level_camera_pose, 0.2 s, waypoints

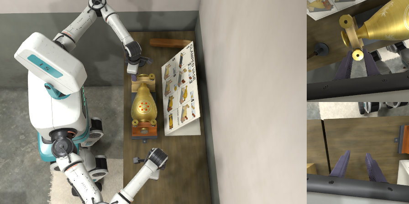R 16 1592 369, -10 99 2, 16 0 99, 46. L -72 1604 883, 0 100 0, -15 0 -99, 31. Base. Camera 1769, 2 91 41, 100 -2 0
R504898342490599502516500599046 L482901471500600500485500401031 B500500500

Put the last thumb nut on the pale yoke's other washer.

L482902471500600500484500401000
